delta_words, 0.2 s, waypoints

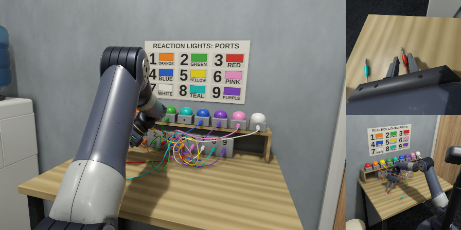R -209 313 794, -66 73 -13, -20 0 98, 26. Base. Camera 1175, 1 20 98, 100 -3 0

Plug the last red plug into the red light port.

R left 1 down 14 near 1 ccw 1 B500500500
